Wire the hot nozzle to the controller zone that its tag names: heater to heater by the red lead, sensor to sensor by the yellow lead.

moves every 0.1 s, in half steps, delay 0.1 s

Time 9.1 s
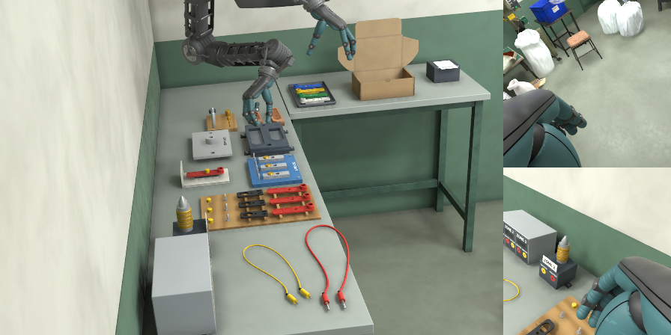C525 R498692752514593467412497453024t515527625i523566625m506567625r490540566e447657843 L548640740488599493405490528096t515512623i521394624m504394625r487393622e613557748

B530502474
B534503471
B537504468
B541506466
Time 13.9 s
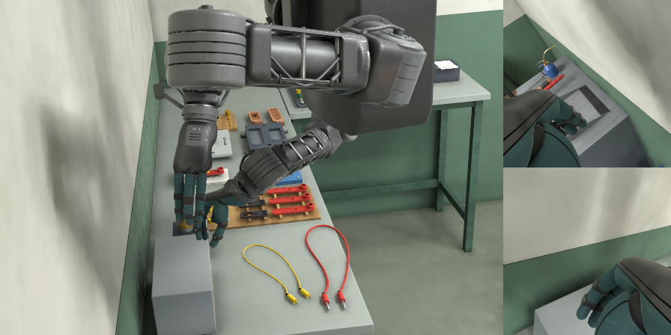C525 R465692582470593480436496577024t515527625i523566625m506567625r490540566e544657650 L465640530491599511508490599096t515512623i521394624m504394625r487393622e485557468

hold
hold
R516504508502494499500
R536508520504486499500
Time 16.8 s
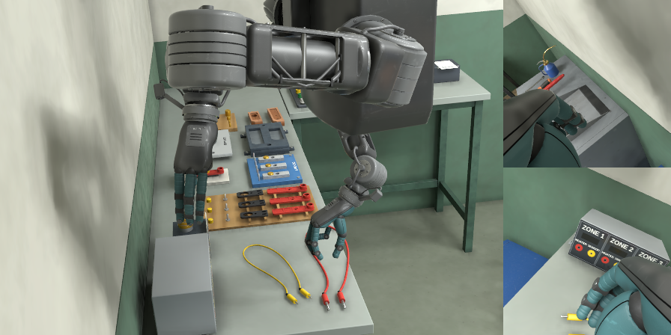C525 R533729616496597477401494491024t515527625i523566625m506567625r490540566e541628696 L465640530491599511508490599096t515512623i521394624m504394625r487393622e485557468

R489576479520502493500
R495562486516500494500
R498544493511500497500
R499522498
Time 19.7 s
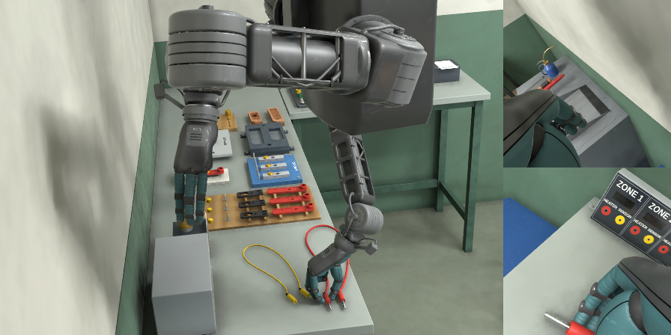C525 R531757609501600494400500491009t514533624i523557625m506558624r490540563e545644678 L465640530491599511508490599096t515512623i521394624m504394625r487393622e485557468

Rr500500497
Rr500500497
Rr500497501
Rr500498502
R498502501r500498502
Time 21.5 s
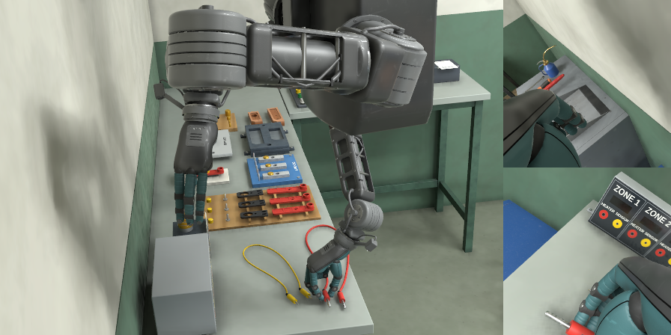C525 R531753609501600494400500491009t514533624i523557625m506558625r490535564e545642680 L465640530491599511508490599096t515512623i521394624m504394625r487393622e485557468

R500480500
hold
hold
hold
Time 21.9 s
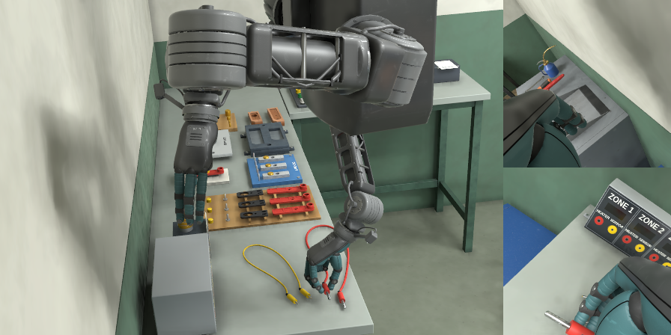C525 R530749609501600494400500491009t514533624i523557625m506558625r490535564e545640682 L465640530491599511508490599096t515512623i521394624m504394625r487393622e485557468

R490492506498506501500
R480484513495514505500
R473476526489520510500
R469474533484524514500
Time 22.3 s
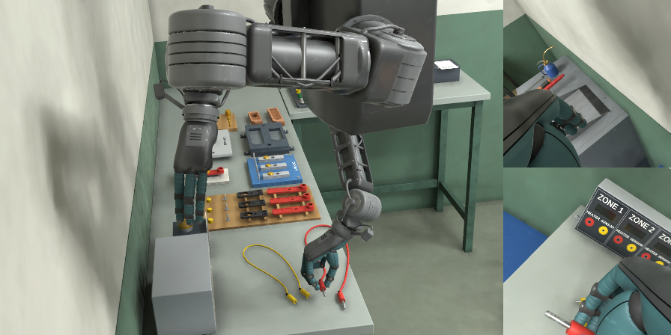C525 R528747611498600491400498497009t514533624i523557625m506558625r490535564e545639683 L465640530491599511508490599096t515512623i521394624m504394625r487393622e485557468

R467476541485528519500
R467480541487528519500
R466482543493528519500
R465484549499530518500
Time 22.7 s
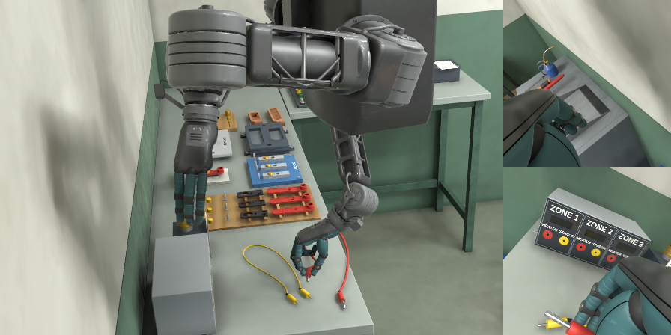C525 R520742619483597483403486518009t514533624i523557625m506558625r490535564e545636687 L465640530491599511508490599096t515512623i521394624m504394625r487393622e485557468

R462484550505534514500
R461486554508536508500
R460488558510536502500e500498502
R460492560510536502500
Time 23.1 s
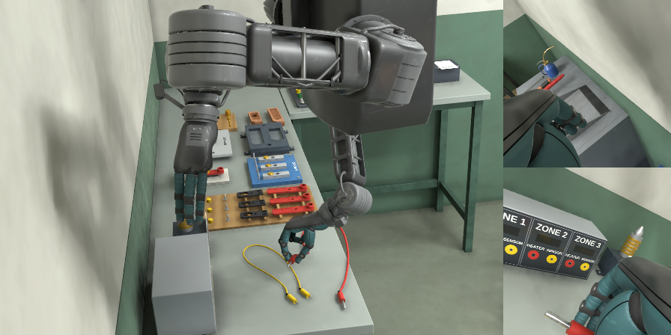C525 R511739630472596492411477541009t514533624i523557625m506558625r490535564e547634688 L465640530491599511508490599096t515512623i521394624m504394625r487393622e485557468

R457494561508536502500
R459496562506536500500
R461496564504536499500
R460498566502538500500
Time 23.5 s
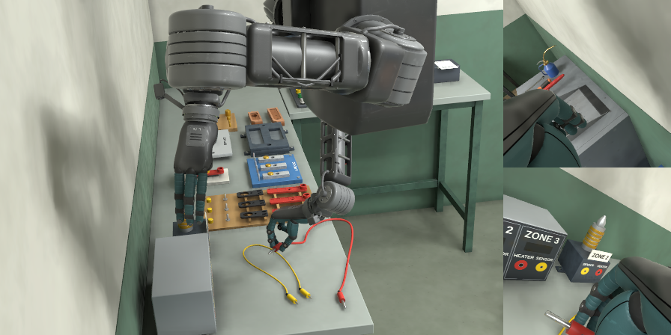C525 R503738644471596505425475561009t514533624i523557625m506558625r490535564e547633689 L465640530491599511508490599096t515512623i521394624m504394625r487393622e485557468

R460502568502538500500
R458504568500536500500e488500505
R460506568498536501500e486502507
R459508570497536503500e489502503
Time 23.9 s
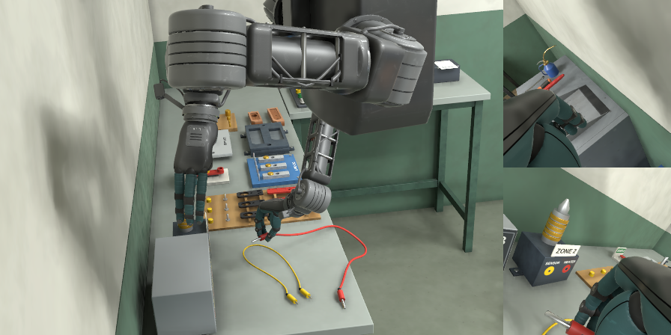C525 R494738659473596512444475579009t514533624i523557625m506558625r490535564e546633690 L465640530491599511508490599096t515512623i521394624m504394625r487393622e485557468

R464512569495536503500e489502503
R464512567489534501500
R465514563484530500500
R471514559478528498500
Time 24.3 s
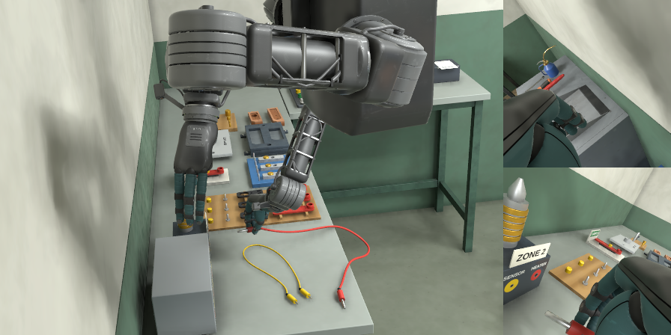C525 R486741673475596513467479592009t514534624i523557625m506558625r490535564e543633691 L465640530491599511508490599096t515512623i521394624m504394625r487393622e485557468

R472518555476526498500
R472518553476524498500
R477518544480520499500
R484514531487516501500e486496507
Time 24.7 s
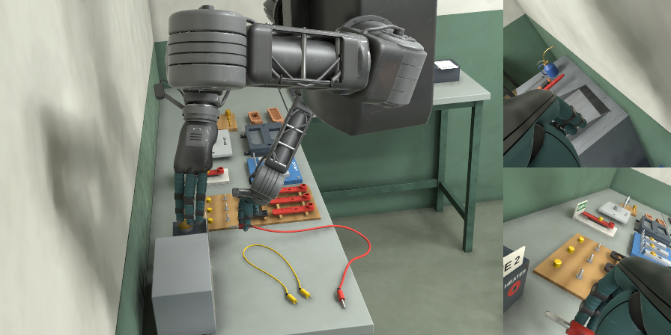C525 R480745684478598500485496599009t514534624i523557625m506558625r490535564e541630694 L465640530491599511508490599096t515512623i521394624m504394625r487393622e485557468

R492508515494510500500
hold
hold
hold
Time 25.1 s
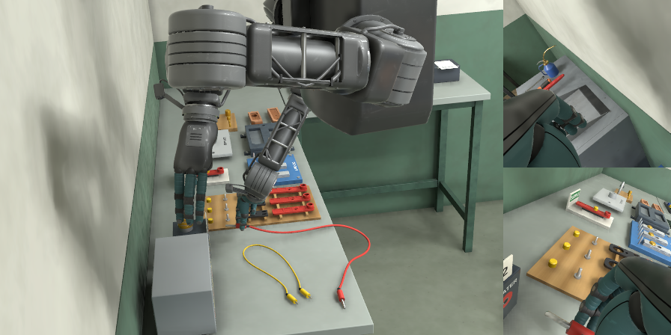C525 R479746687478597497491501600009t514534624i523557625m506558625r490535564e539629695 L465640530491599511508490599096t515512623i521394624m504394625r487393622e485557468

R488504499501500494500
R473508499501502488500
R459512498501504482500
R455512497502504478500
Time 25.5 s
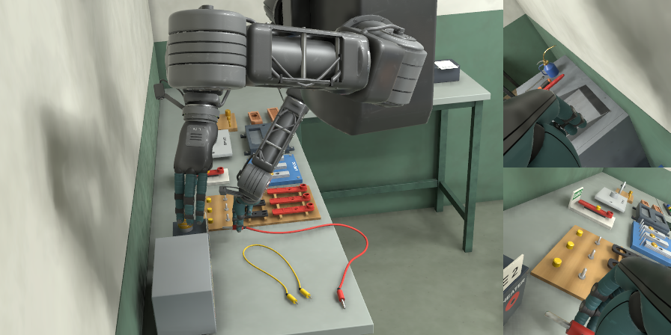C525 R475748687483599498492501600009t514534624i523557625m506558625r490535564e536631695 L465640530491599511508490599096t515512623i521394624m504394625r487393622e485557468

R460506496503502482500
R468502496501502490500
R480502499
R484500498
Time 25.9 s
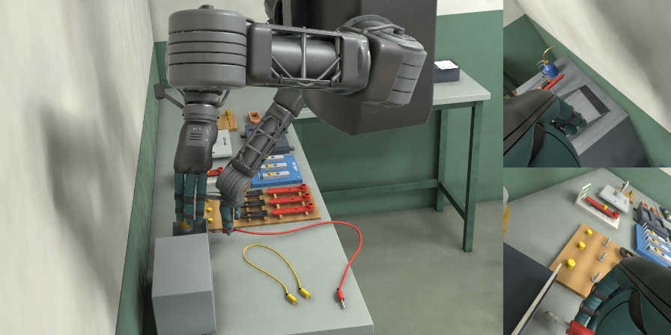C525 R468749687494600499493500600009t514534624i523557625m506558625r490535564e530636692 L465640530491599511508490599096t515512623i521394624m504394625r487393622e485557468

R486500498
R490500499
R492500500
hold
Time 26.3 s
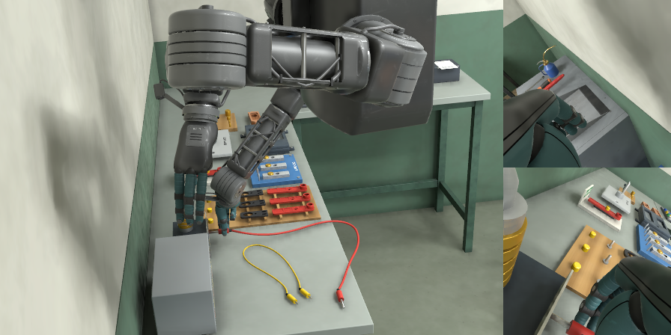C525 R465749686494600499494501600009t514534624i523557625m506558625r490535564e528637691 L465640530491599511508490599096t515512623i521394624m504394625r487393622e485557468

R496500499
hold
hold
hold
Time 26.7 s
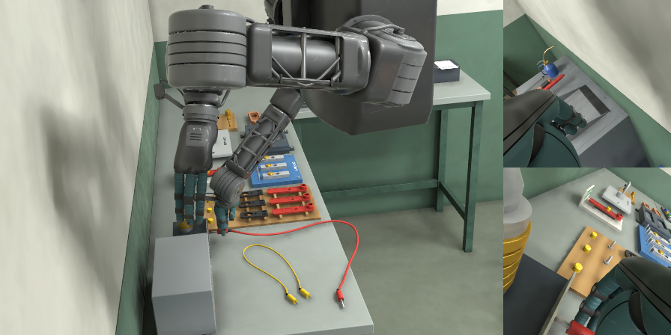C525 R465749686494600499494501600009t514534624i523557625m506558625r490535564e528638690 L465640530491599511508490599096t515512623i521394624m504394625r487393622e485557468

R492498498508500500500
R484496496512500501500
R481498495498500501500e487500501
R481498501483498502500e489484518
